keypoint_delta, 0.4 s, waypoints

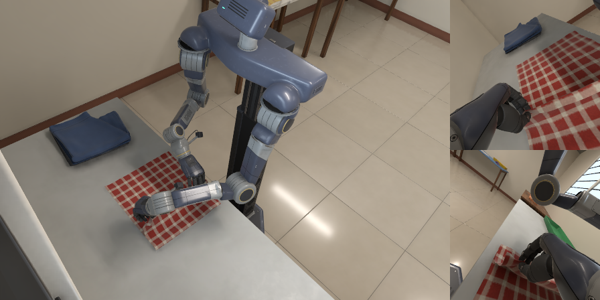R 7 1209 891, 16 97 -20, 59 -26 -76, 0, tips 15 42 123, 21 55 125, 5 53 124, -13 49 122, -28 52 109. L -166 1208 733, 10 100 0, 78 -8 -62, 0, tips 15 -43 122, 21 -56 125, 4 -55 124, -13 -52 122, -28 -55 109. Base. Camera 1293, 7 74 67, 100 -10 0

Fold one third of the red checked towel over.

R485525516500499498500498498t501512495i499491496m500497499r500500500l500501500 L480525521509497491509499491t501490496i500508497m500502499r500500500l500500500 B500500500
